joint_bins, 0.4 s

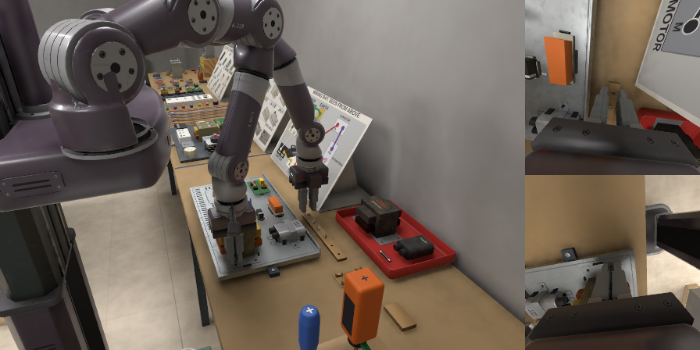R joints -30 71 15 120 -1 -26 -59, 253 -76 32, -1 0 -100, -100 0 1, 8. L joints -15 83 4 71 0 23 -76, 501 75 21, 0 0 -100, 100 -1 0, 19. Torso joints 904. Base. Camera 119 -731 568, 27 85 -45, 95 -31 -3

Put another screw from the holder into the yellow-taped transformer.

130 133 128 123 128 129 126 18 127 138 127 118 128 129 129 52 128 128 128 128
